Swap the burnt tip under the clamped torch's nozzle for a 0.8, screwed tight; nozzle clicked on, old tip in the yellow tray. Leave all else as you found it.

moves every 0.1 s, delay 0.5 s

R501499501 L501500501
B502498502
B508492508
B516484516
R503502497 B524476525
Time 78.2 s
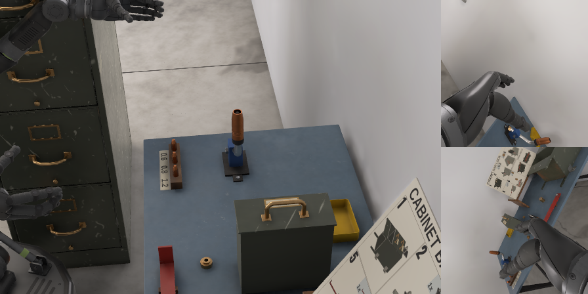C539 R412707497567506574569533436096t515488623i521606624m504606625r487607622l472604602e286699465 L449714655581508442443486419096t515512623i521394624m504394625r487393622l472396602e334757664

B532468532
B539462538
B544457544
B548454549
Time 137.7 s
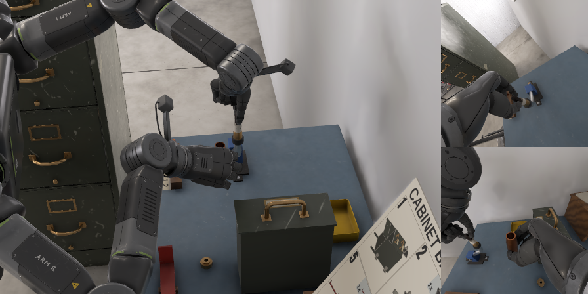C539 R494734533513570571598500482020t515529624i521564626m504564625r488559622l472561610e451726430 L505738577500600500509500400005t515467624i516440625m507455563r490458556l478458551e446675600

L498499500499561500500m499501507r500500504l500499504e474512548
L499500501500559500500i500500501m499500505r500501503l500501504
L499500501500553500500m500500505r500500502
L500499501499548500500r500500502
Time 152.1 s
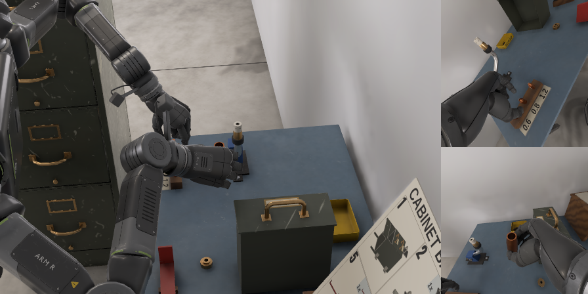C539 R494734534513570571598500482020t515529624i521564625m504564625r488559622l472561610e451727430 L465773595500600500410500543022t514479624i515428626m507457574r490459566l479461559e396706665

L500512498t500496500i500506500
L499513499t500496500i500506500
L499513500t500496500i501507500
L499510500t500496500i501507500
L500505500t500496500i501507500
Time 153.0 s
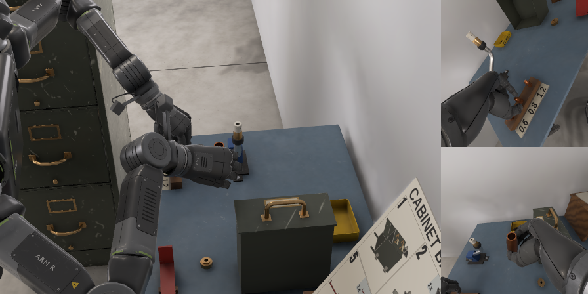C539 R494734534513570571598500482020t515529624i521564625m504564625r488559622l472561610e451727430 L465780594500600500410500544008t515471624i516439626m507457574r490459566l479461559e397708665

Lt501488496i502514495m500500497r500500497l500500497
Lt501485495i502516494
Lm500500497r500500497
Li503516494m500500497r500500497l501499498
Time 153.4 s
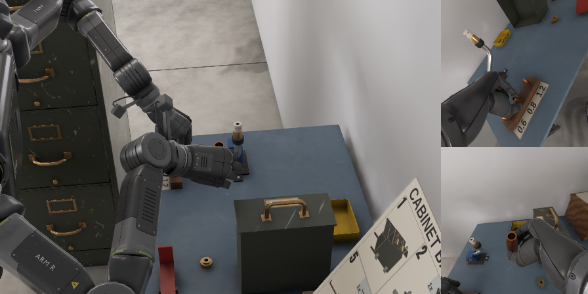C539 R494734534513570571598500482020t515529624i521564625m504564625r488559622l472561610e451727430 L466781594500600500410501544003t515468625i516444627m507457574r490459566l479461559e398708665

L499494500m500500497l501499498
L499486500t502486496m500500497r500500497l501499498
L501478499m500500497l500500498
L504473497m500500497r500499497l500500498
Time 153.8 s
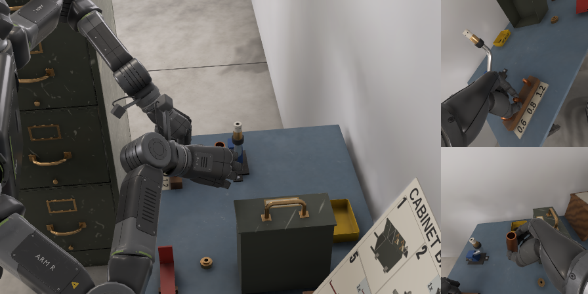C539 R494734534513570571598500482020t515529624i520565626m504564625r488559622l472561610e451727430 L466781594500600500410501544001t515467624i516445626m507457572r490460564l479460557e398708665

L513469493
L523465489501499500500m500500497r500499498l500499498
L531462486e529481488
L535458484500499500500e532479485
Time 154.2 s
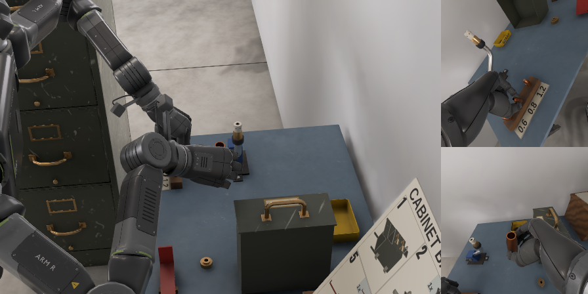C539 R494734534513570571598500482020t515529624i520565626m504564625r488559622l472561610e451727430 L466779594501600499410501544001t515467624i517445626m507457569r490459561l479460555e397708665

L535458484m500499499r500499499l500499499e530479484
L535458484500499500500e530480482
L535457484
L535457484500499499500
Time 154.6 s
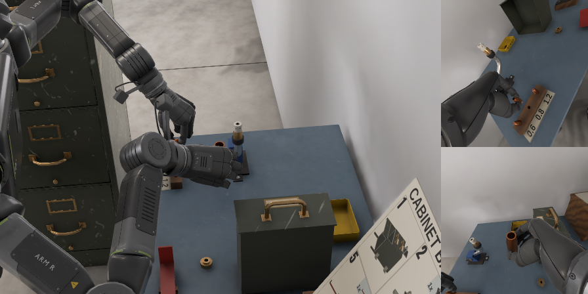C539 R494734534513570571598500482020t515529624i520565626m504564625r488559622l472561610e451727430 L470768593500600500410501544001t515467624i517445626m507457565r490459558l479459553e400704664

L535459484
L534459484500499499500t503486496m500499499r499499499
L529467487
L523477489
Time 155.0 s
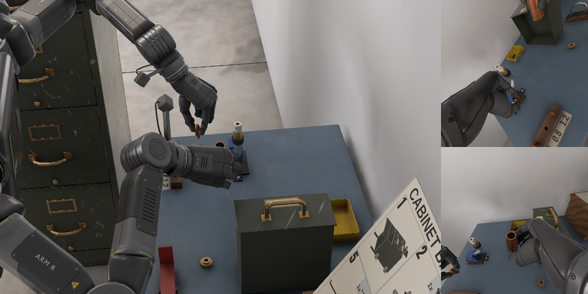C539 R494734534513570571598500482020t515529624i520565626m504564625r488559622l472561610e451727430 L484753586500600500410500543001t515467624i517445626m507456563r490458557l478458551e412696658

L514493494
L506506497e506501495
L501510500e501500499
Le500500500
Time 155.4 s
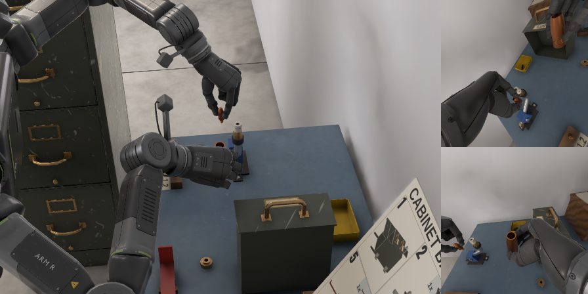C539 R494734534513570571598500482020t515529624i520565626m504564625r488559622l472561610e451727430 L498737580500600500409500542002t515467624i517445626m507455563r490458556l478458551e422689649

hold
hold
Rt500515496i500489497 Lt504485495
hold
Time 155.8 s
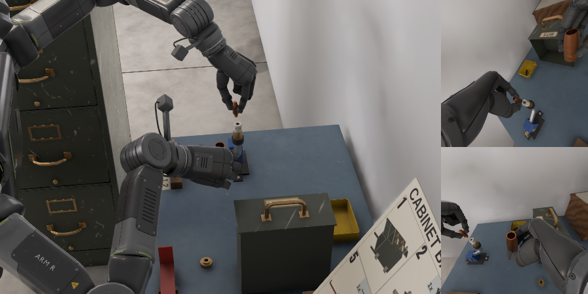C539 R494734534513570571598500482020t515529624i520565626m504564625r488559622l472561610e451727430 L504733577501600500409500541002t515467624i517445626m507455562r490457556l478458551e427687644

hold
L499500499
hold
Lt501486496
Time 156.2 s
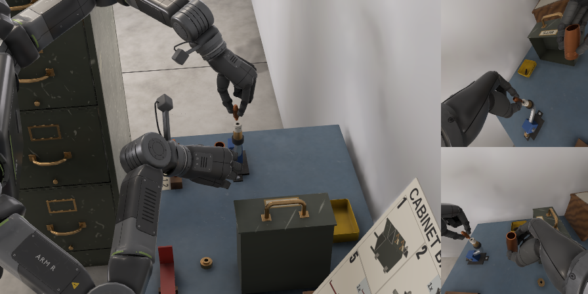C539 R494734534513570571598500482020t515529624i520565626m504564625r488559622l472561610e451727430 L504734577501600500409501541002t515467624i517445626m507455562r490457556l478458551e427687644

Rt503516496i499491497
hold
hold
L500499500498500502500
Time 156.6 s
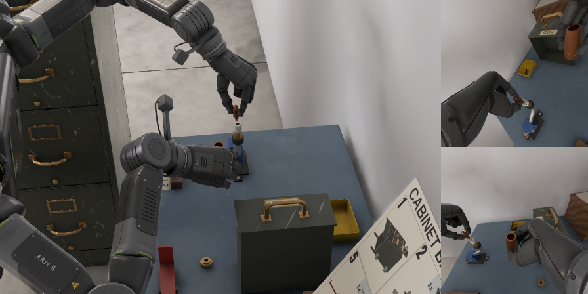C539 R494734534513570571598500482020t514529624i521564626m504564625r488559622l472561610e451727430 L504734577501600500409501541002t517467624i517445626m507455562r490457556l478458551e427687644

L500499501496500504500
L501500502493500507500
L501500502490500509500
L502501503487500511500
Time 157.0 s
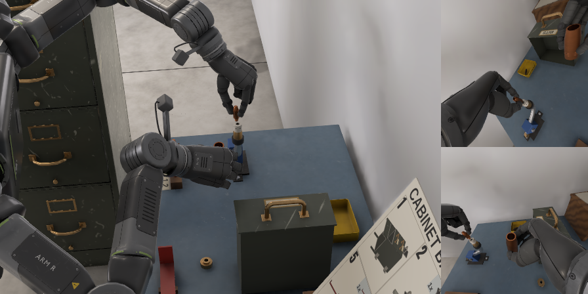C539 R494734534513570571598500482020t515529624i521564626m504564625r488559622l472561610e451727430 L504735577501600500409501541002t517467624i517445626m507455562r490457556l478458551e427687644

L501501503486500513500
L501502503486500513500
L501502502486500513500
L502502502487500512500
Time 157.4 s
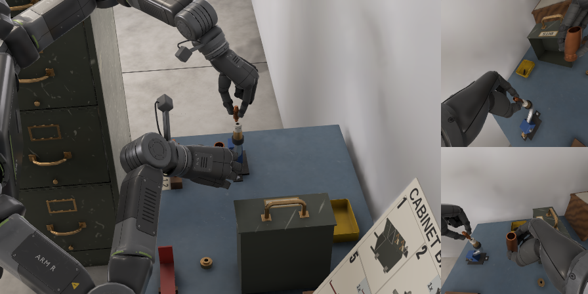C539 R494734534513570571598500482020t515529624i521564626m504564625r488559622l472561610e451727430 L505735577496600495409498541002t517467624i517445626m507455562r490457556l478458551e428688644

L502501502488500511500
L501501502491500509500
L499501501494500506500
L499499500497500503500
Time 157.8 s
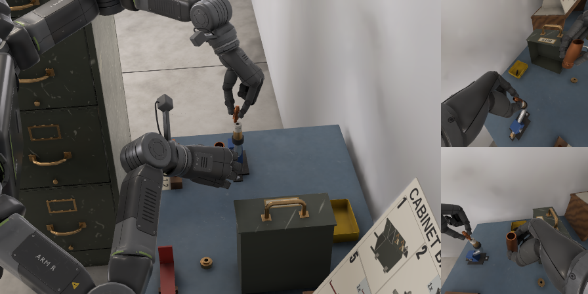C539 R494734534513570571598500482020t515529624i521564626m504564625r488559622l472561610e451727430 L505735577480595478410491542002t516467624i517445626m507455562r490457556l478458551e429693644

hold
L499498500
hold
hold
